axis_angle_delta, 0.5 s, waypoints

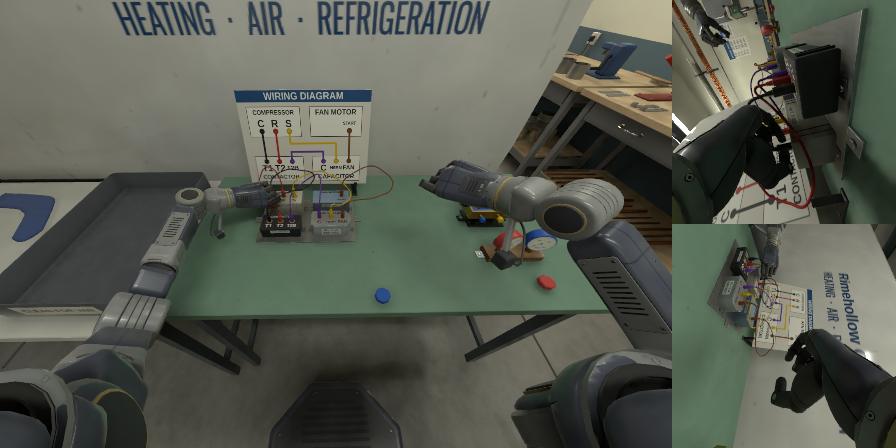R 508 -254 236, 75 -15 -64, 34 92 19, 15, tips 17 25 107, 17 68 108, 7 43 74, -10 40 66, -21 39 60. L 698 196 76, 85 -34 -41, 30 94 -16, 3, tips 16 -33 106, 18 -59 109, 7 -44 64, -10 -43 57, -22 -41 51. Base. Camera 113 -3 570, 67 -2 -74, -2 -100 0

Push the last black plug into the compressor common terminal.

right position: 0.0 0.0 0.0; gripper: 1.6; thumb: 0.0 -0.1 0.0; index: 0.0 0.0 0.1; middle: 0.0 0.1 -0.1; ring: 0.0 0.0 0.0; little: 0.0 0.0 0.0
left position: -5.8 3.8 6.4; rotation: 0.18 0.29 0.94 3.4; gripper: 1.8; thumb: 0.1 0.8 0.0; index: -0.2 -1.4 -0.2; middle: 0.0 0.0 0.7; ring: 0.0 0.2 0.6; little: 0.0 0.1 0.4
base: 0.0 0.0 0.0
